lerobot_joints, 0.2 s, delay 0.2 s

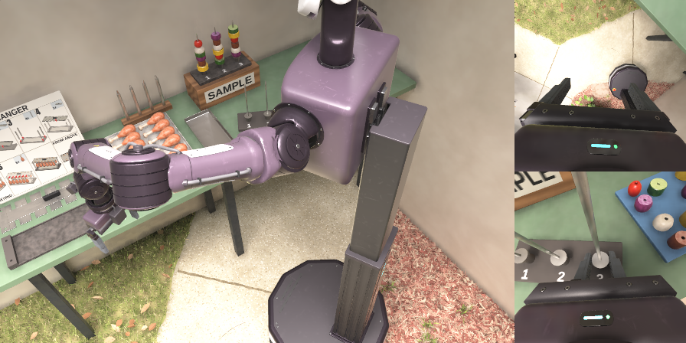R joints 45 64 -107 97 -1 -64 -42, 407 -425 44, 47 -53 -71, -75 -66 0, 31. L joints -39 122 17 100 -60 20 121, 452 430 293, 0 0 -100, 0 -100 0, 110. Torso joints 946. Base. Camera -237 761 1245, 37 -54 -76, -86 -50 -7
{"right_j1.pos": 45.3, "right_j2.pos": 64.3, "right_j3.pos": -107.1, "right_j4.pos": 97.4, "right_j5.pos": -1.3, "right_j6.pos": -64.2, "right_j7.pos": -42.0, "right_grip.pos": 28, "left_j1.pos": -39.1, "left_j2.pos": 122.2, "left_j3.pos": 16.9, "left_j4.pos": 99.6, "left_j5.pos": -59.6, "left_j6.pos": 19.8, "left_j7.pos": 120.8, "left_grip.pos": 100, "t1.pos": 946.0, "forward.pos": 0.0, "left.pos": 0.0, "turn_left.pos": 0.0}

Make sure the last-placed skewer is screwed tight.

{"right_j1.pos": 30.0, "right_j2.pos": 58.6, "right_j3.pos": -79.0, "right_j4.pos": 92.5, "right_j5.pos": -28.0, "right_j6.pos": -72.5, "right_j7.pos": -22.7, "right_grip.pos": 0, "left_j1.pos": -39.1, "left_j2.pos": 122.2, "left_j3.pos": 16.9, "left_j4.pos": 99.6, "left_j5.pos": -59.6, "left_j6.pos": 19.8, "left_j7.pos": 120.8, "left_grip.pos": 100, "t1.pos": 946.0, "forward.pos": -0.1, "left.pos": 0.2, "turn_left.pos": 0.0}
